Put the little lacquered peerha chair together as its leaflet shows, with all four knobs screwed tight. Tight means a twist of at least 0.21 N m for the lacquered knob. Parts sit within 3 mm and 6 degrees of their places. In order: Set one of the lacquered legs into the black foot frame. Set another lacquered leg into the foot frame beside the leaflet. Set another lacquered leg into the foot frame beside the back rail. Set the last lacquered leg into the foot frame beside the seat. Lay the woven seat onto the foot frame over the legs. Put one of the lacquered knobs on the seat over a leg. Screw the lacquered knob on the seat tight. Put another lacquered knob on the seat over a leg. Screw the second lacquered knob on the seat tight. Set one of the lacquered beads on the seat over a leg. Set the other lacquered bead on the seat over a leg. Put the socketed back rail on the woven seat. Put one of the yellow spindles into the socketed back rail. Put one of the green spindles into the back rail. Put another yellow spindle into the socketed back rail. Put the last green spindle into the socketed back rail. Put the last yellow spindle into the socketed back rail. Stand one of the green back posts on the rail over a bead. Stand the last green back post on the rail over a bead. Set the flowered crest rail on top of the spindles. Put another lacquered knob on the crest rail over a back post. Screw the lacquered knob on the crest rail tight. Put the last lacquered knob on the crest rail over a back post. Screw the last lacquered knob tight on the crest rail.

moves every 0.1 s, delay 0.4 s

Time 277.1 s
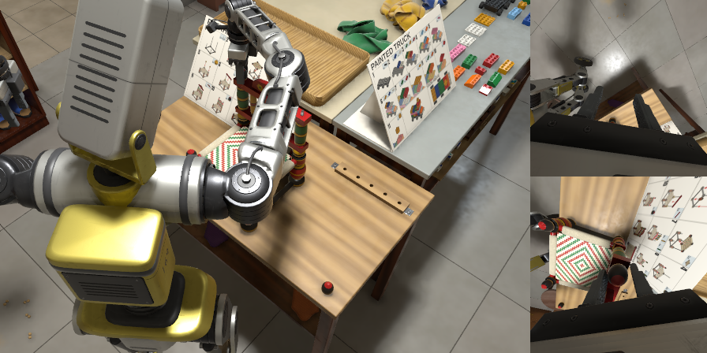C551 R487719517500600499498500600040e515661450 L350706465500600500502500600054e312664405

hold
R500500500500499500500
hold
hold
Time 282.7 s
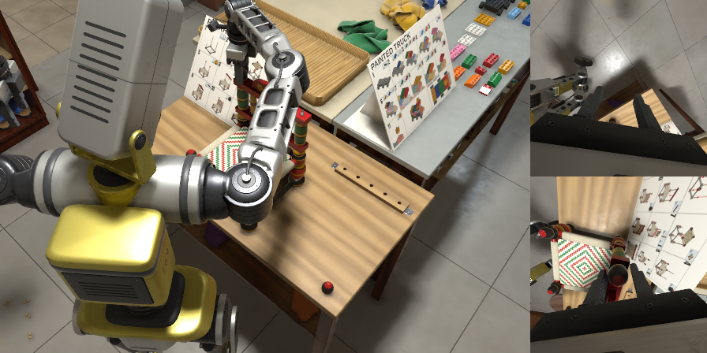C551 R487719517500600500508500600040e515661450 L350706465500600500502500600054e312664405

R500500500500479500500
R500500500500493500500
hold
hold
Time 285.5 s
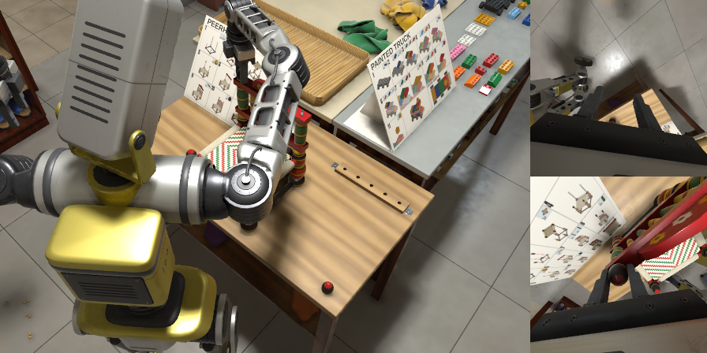C551 R487719516499600500513500401030e513657450 L350706465500600500502500600054e312664405

R501501500500522500500
hold
hold
hold
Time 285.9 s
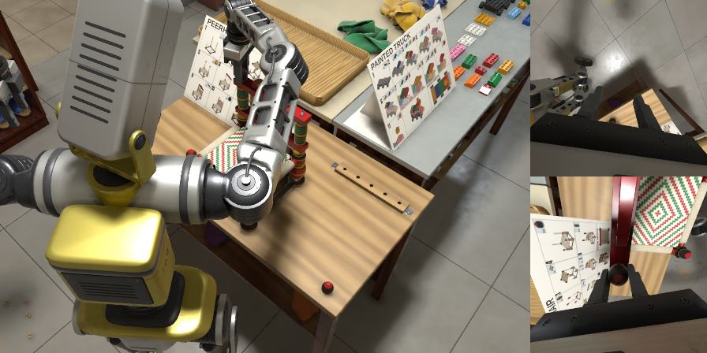C551 R487719516500600500448500415030e513656450 L350706465500600500502500600054e312664405

R501500500500490500510
R501500500500479500500e499498500
R501500500500464500500
R499500501500452500500
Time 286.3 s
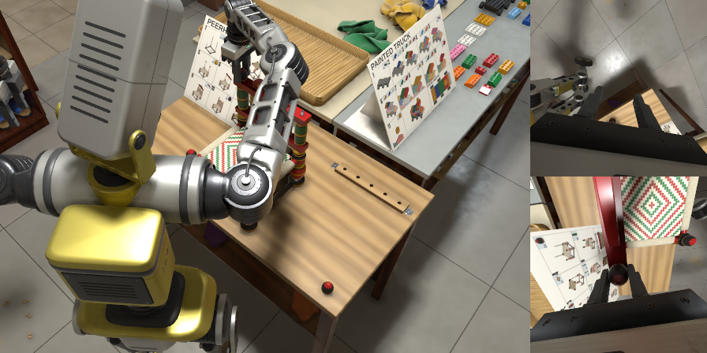C551 R487719516500600500442499418030e513656450 L350706465500600500502500600054e312664405

R499500500500446500500
R499500500500445500500e501502500
R500500500500445500500
R500500500500445500500
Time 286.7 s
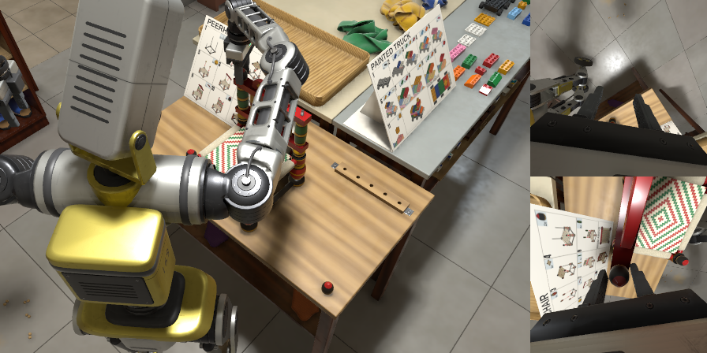C551 R487719517500600499487499401040e513657450 L350706465500600500502500600054e312664405

R500501500500444500500e501503500
R500500500500444500500
R500499500500445500500
R500500500500445500500e500501501
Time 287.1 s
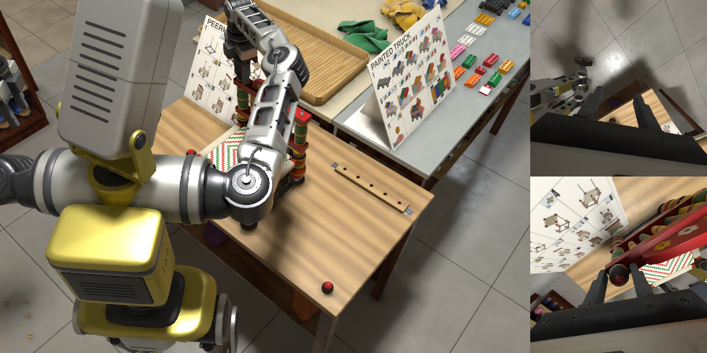C551 R487719517500600500562500422040e514658450 L350706465500600500502500600054e312664405

R500501500500445500500
R500500500500445500500
R500500500499445500500
R500500500500445500500e500500500
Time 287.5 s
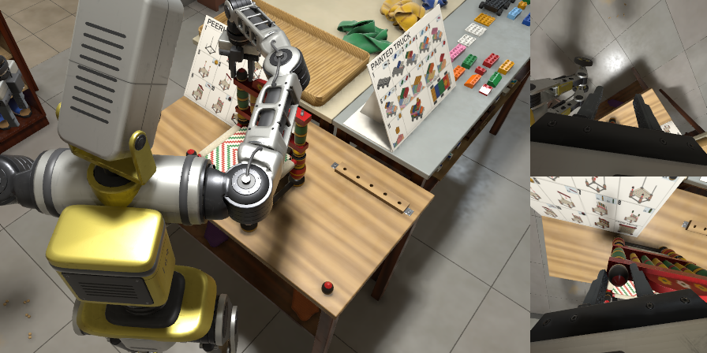C551 R487719516500600500600500492040e514659450 L350706465500600500502500600054e312664405

R500500500500444500500
R500500500500444500500
R500500500500445500500
R500501500500445500500e501502500
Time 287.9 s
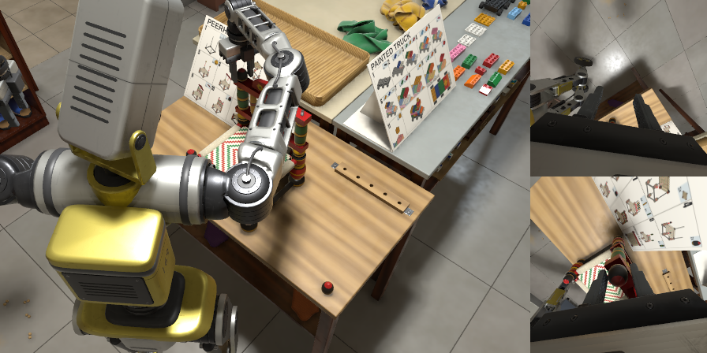C551 R487719517500600499575500566040e514660450 L350706465500600500502500600054e312664405

R500500500500445500500
R500499500500446500500
R500500500500453500500
R500500500500463501500e500498500
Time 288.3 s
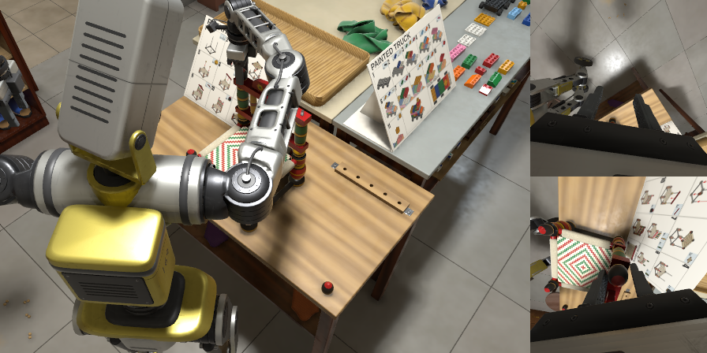C551 R487719516500600499503501600040e515662450 L350706465500600500502500600054e312664405

R500500500500479500500
hold
R500500500500499500500
hold
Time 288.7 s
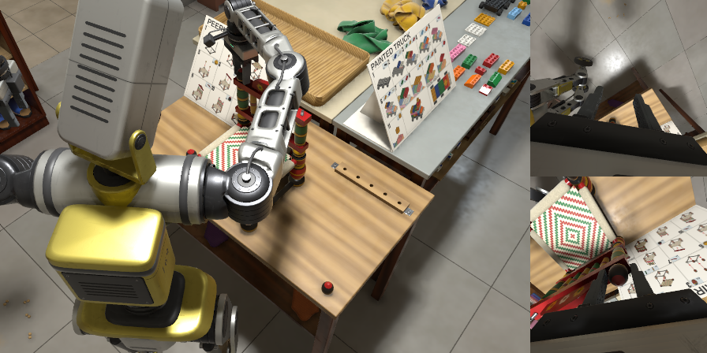C551 R487719517500600499439500579040e515662450 L350706465500600500502500600054e312664405

hold
R500500500500510500460
R500500500500521500500
R500500500500536500500
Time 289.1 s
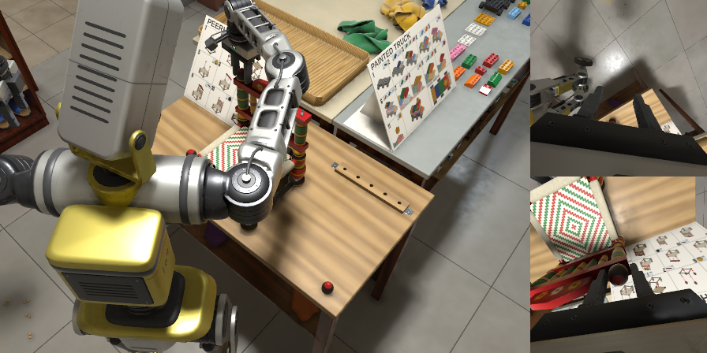C551 R487719517500600499434500575040e515662450 L350706465500600500502500600054e312664405

R500500500500548500500
R500500500500554500500e499497501
R500500500500555500500
R500500501500556500500
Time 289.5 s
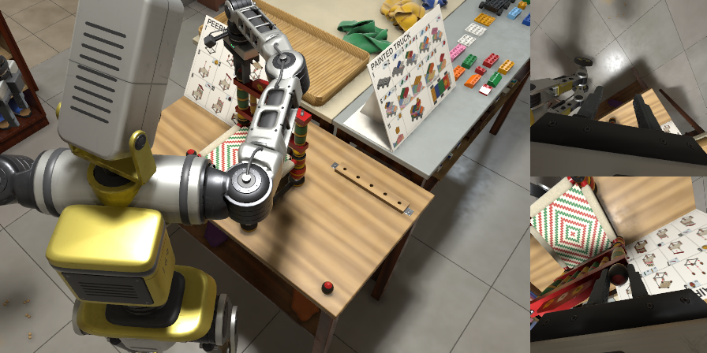C551 R487719516500600499459500591030e515662450 L350706465500600500502500600054e312664405

R500500501500557500500e498496500
R500500501500557500500
R500500501500554500500
R501500501500541500500
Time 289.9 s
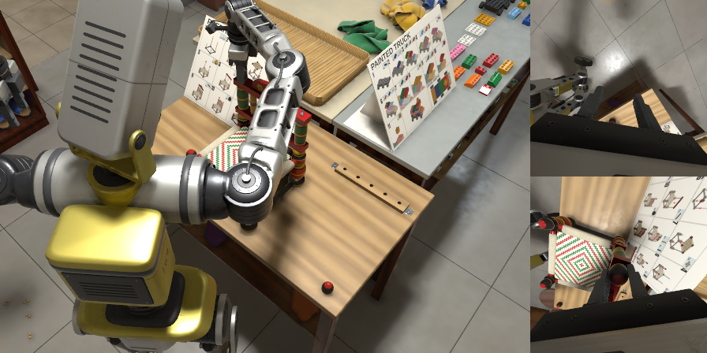C551 R487719516500600500535500594030e515661450 L350706465500600500502500600054e312664405

R501500500500528500500
R501500500500521500500
R501500500500520500500
R501500500499520500500
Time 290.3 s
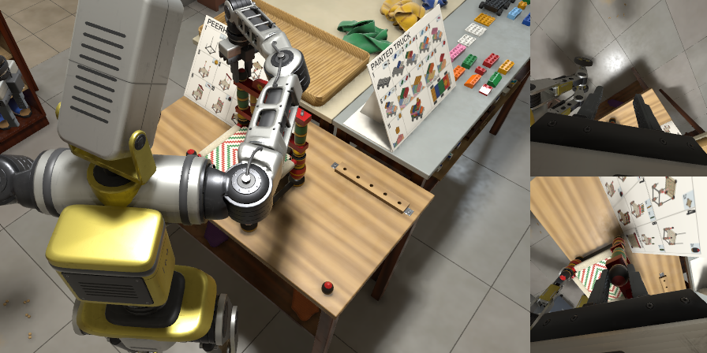C551 R487719517500600500588500547031e515660450 L350706465500600500502500600054e312664405

R501500500499522500500e497496500
R500500501500534499500
R500500501500547499500
R500500500500554500500
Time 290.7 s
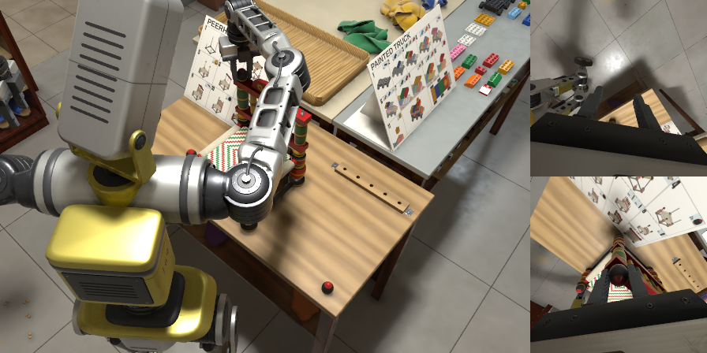C551 R487719516499600499598501519031e515660450 L350706465500600500502500600054e312664405

R500500500500557500500e500496499
R500500500500557500500
R500500500500556500500
R500500500500556500500e498496500
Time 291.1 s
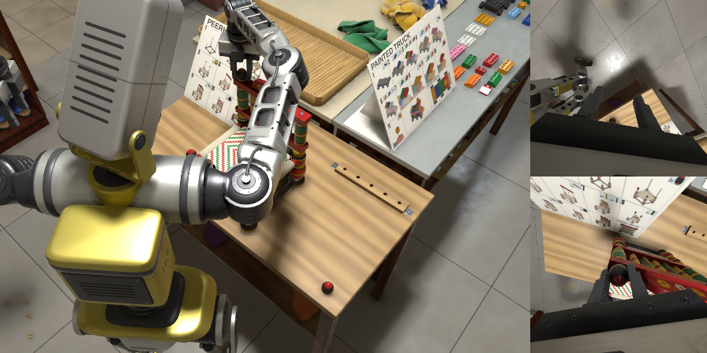C551 R487719517500600499592500460032e514659450 L350706465500600500502500600054e312664405

R500500500500557500500
R500500500500556499500
R500500501500555500500
R500500501500549500500e497495500
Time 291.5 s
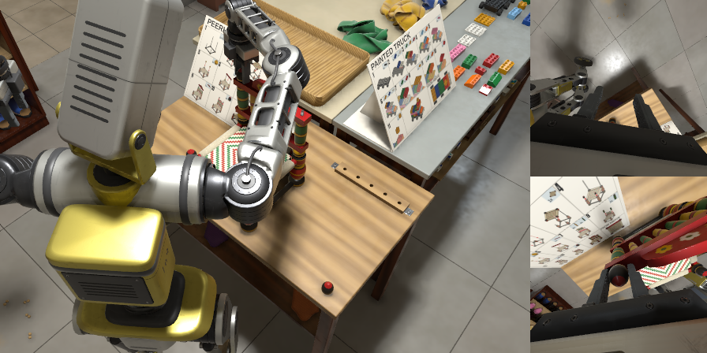C551 R487719516500600499534500406032e514658450 L350706465500600500502500600054e312664405

R500500501500539500500
R500500501500522500500
R501500501500509500500
hold
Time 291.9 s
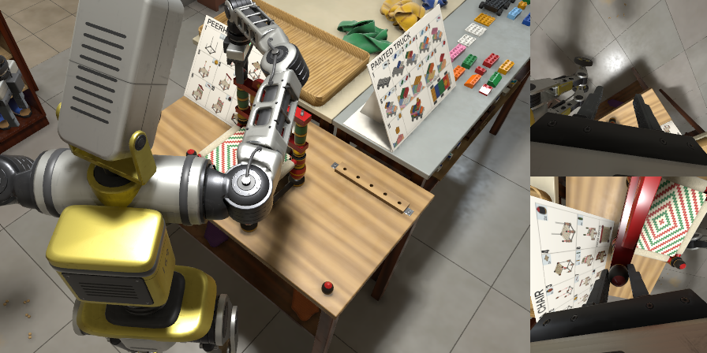C551 R487719516500600499459499409031e513656450 L350706465500600500502500600054e312664405

hold
R501500501500501500517
hold
hold
